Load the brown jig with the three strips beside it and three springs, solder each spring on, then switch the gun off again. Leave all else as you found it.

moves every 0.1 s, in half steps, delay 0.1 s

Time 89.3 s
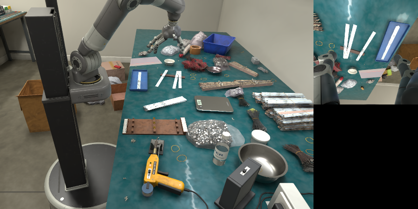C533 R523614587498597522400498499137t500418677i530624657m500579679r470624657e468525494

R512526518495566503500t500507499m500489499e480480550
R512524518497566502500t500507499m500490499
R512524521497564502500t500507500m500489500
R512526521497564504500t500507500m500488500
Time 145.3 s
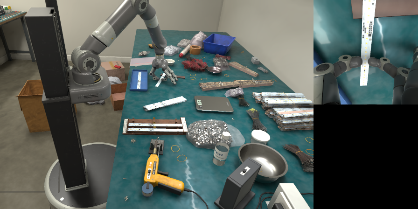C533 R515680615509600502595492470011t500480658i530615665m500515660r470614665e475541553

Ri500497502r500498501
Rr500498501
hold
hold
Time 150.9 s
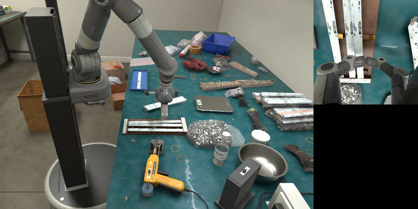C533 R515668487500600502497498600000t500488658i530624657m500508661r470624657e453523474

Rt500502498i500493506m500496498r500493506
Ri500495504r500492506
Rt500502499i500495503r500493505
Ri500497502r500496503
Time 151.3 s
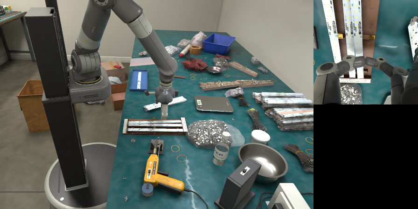C533 R515668487500600502497498600000t500488658i530616664m500507660r470615665e453523474

Ri500497502r500497502
Rt500501499i500497502m500497499
hold
hold
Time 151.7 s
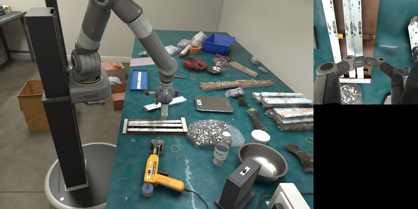C533 R515668487500600502497498600000t500487658i530612667m500507660r470611667e453523474

R500518500499498503500
R503536501499496503500m500498498
R503528501
R500508500
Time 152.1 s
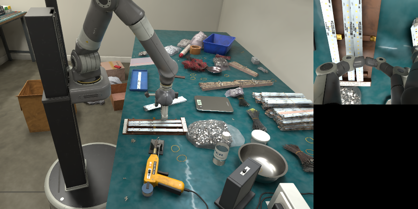C533 R515673488498600502495498600000t500487658i530611667m500507660r470611668e458526473

R498500501500500500500
R500500500t500501499m500498499
hold
hold
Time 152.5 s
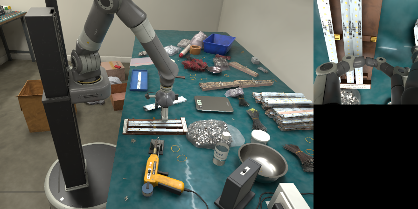C533 R515673487498600502495498600000t500487658i530611667m500507660r470611668e458526473

hold
hold
Rt500500499m500499499
Rt500495500i500505497m500505500r500505497
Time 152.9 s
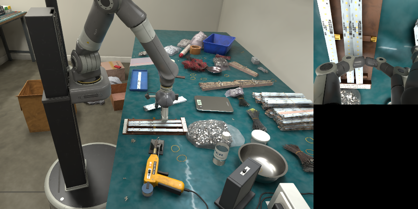C533 R515673488498600502495498600000t500487658i530611667m500507660r470611668e458526473

Rt500489501i500511492m500514500r500511492
Rt500487501i500512490m500516501r500512490
Rt500490500
hold
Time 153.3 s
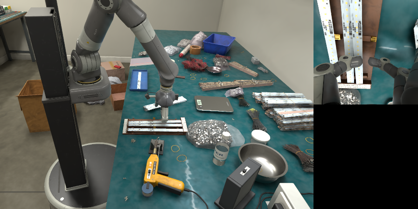C533 R515673488498600502495498600020t500477658i530622660m500521660r470621660e458526473

Rt500498500
hold
Rt500501500m500499499
Rm500499500
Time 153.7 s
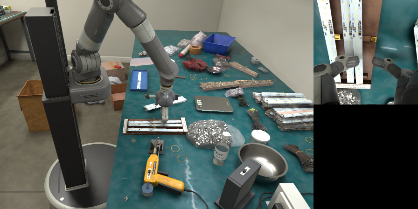C533 R515673488498600502495498600027t500473658i530624657m500524660r470624657e458526473

hold
hold
hold
hold
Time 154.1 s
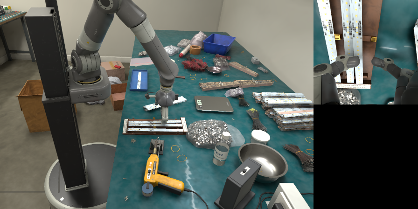C533 R515673488498600502495498600025t500475658i530624657m500523660r470624657e458526473

hold
hold
hold
hold
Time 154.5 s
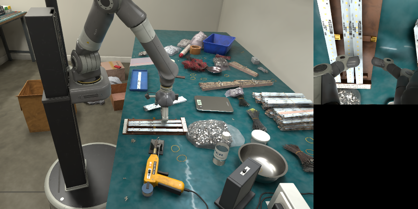C533 R515673488498600502495498600025t500475658i530624657m500523660r470624657e458526473

hold
hold
hold
hold
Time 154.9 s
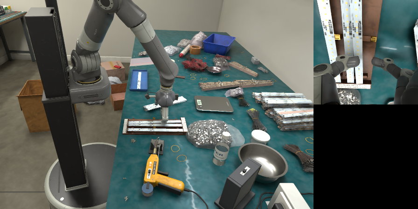C533 R515673488498600502495498600025t500475658i530624657m500523660r470624657e458526473

hold
hold
hold
hold
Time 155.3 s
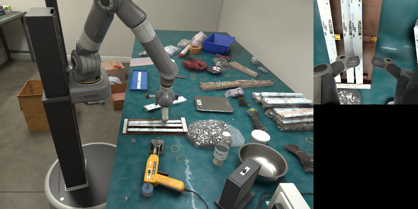C533 R515673488498600502495498600025t500475658i530624657m500523660r470624657e458526473

hold
hold
hold
hold
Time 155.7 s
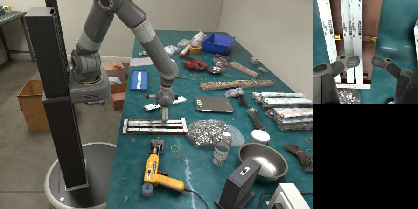C533 R515673488498600502495498600025t500475658i530624657m500523660r470624657e458526473

hold
hold
hold
hold
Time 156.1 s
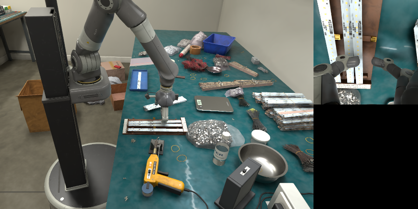C533 R515673488498600502495498600025t500475658i530624657m500523660r470624657e458526473

hold
hold
hold
hold
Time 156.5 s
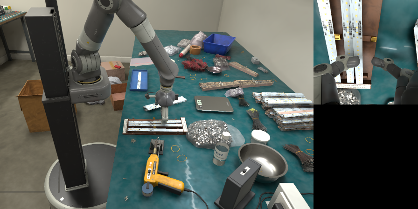C533 R515673488498600502495498600025t500475658i530624657m500523660r470624657e458526473

hold
hold
hold
hold
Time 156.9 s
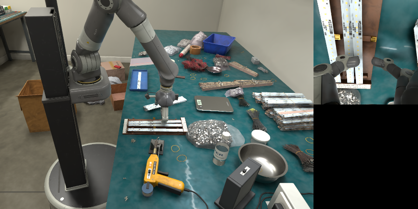C533 R515673488498600502495498600025t500475658i530624657m500523660r470624657e458526473

hold
hold
hold
hold
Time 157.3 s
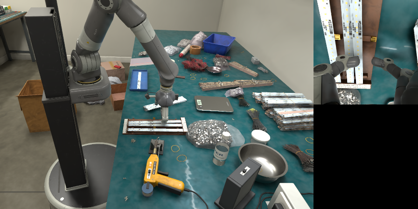C533 R515673488498600502495498600025t500475658i530624657m500523660r470624657e458526473

hold
hold
hold
hold
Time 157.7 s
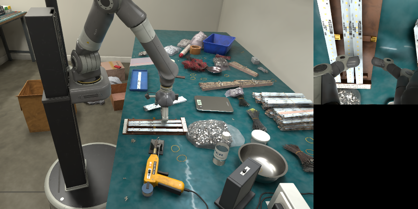C533 R515673488498600502495498600025t500475658i530624657m500523660r470624657e458526473

hold
hold
hold
hold
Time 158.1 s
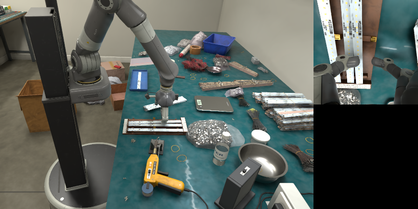C533 R515673488498600502495498600025t500475658i530624657m500523660r470624657e458526473

hold
hold
hold
hold
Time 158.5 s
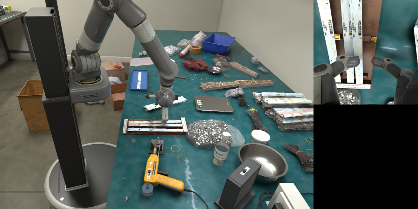C533 R515673488498600502495498600025t500475658i530624657m500523660r470624657e458526473

hold
hold
hold
hold
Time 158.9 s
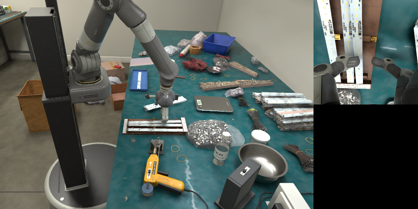C533 R515673488498600502495498600025t500475658i530624657m500523660r470624657e458526473

hold
hold
hold
hold
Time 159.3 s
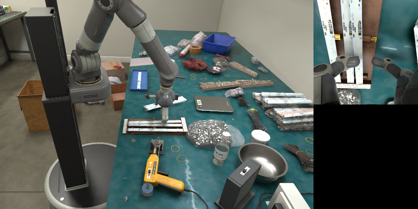C533 R515673488498600502495498600025t500475658i530624657m500523660r470624657e458526473

hold
hold
hold
hold
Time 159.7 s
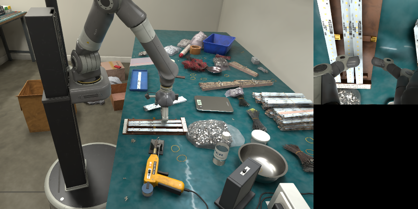C533 R515673488498600502495498600025t500475658i530624657m500523660r470624657e458526473

hold
hold
hold
hold
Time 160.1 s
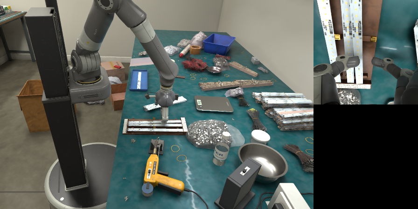C533 R515673488498600502495498600025t500475658i530624657m500523660r470624657e458526473

hold
hold
hold
hold
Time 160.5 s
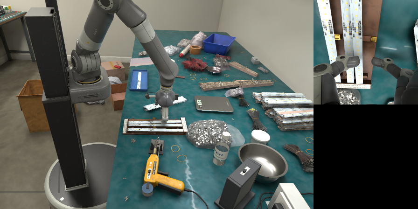C533 R515673488498600502495498600025t500475658i530624657m500523660r470624657e458526473

hold
hold
hold
R496482497t500499500m500501499
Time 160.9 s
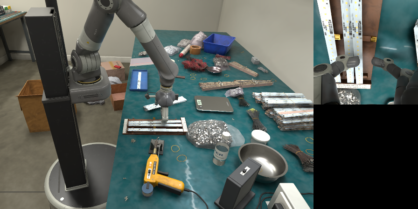C533 R515673488498600502495498600025t500475658i530624657m500523660r470624657e458526473

R492470493500498500500
R479482482502496499500m500501500
R470504475503494498500
R477516479502494499500
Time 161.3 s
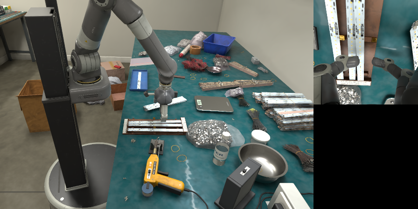C533 R512669485498600502493498600027t500474658i530624657m500524660r470624657e452523472

R488518491
R497516499
R500514500
R500512500
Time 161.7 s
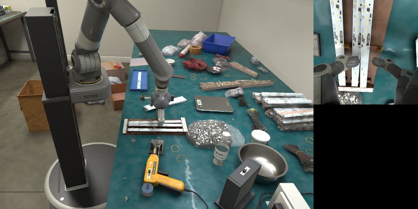C533 R510673483499600503491497600027t500474658i530624657m500524660r470624657e453524471

R500510500
R500506500
hold
R500500500
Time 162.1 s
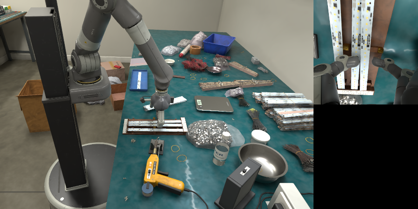C533 R510675483499600503491497600027t500474658i530624657m500524660r470624657e454525470

hold
hold
hold
hold
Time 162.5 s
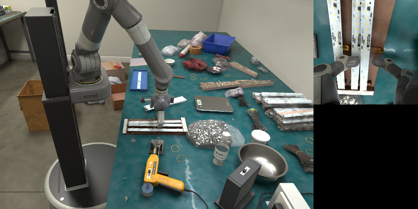C533 R510675483499600503491497600027t500474658i530624657m500524660r470624657e454525470

hold
hold
hold
hold
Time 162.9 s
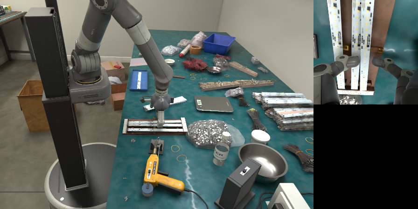C533 R510675483499600503491497600027t500474658i530624657m500524660r470624657e454525470

hold
hold
hold
hold
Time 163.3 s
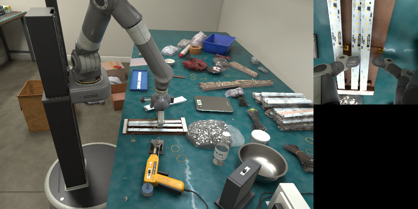C533 R510675483499600503491497600027t500474658i530624657m500524660r470624657e454525470

hold
hold
hold
hold
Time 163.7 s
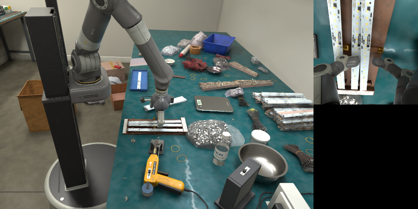C533 R510675483499600503491497600027t500474658i530624657m500524660r470624657e454525470

hold
hold
hold
hold
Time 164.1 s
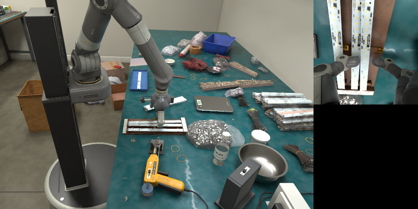C533 R510675483499600503491497600027t500474658i530624657m500524660r470624657e454525470

Rt500505500m500495500
hold
Rt500505500m500495500
Rt500503500m500495500
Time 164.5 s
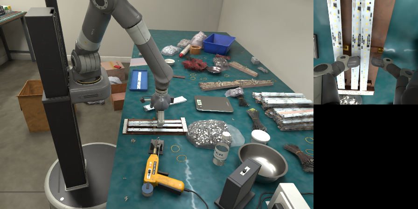C533 R510675483499600503491497600020t500477658i530624657m500520660r470624657e454525470

Rt500503500m500495500
Rt500503500m500495500
Rt500504500m500495500
Rt500501500m500498500
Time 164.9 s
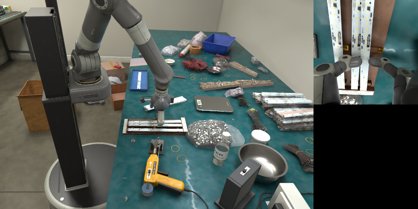C533 R510675483499600503491497600011t500480658i530624657m500515660r470624657e454525470

Rt500500499i500499502m500497498r500498502
Ri500497503r500496504
Rt500502499i500494505m500496498r500494505
Ri500493506m500497499r500492506
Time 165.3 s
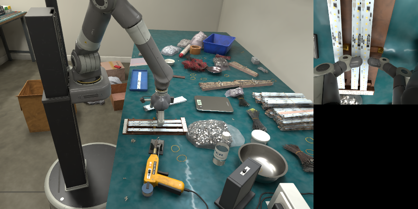C533 R510675483499600503491497600010t500480658i530623659m500514660r470622659e454525470

Ri500492506r500492506
Ri500493506r500494505
hold
Ri500496502r500497502
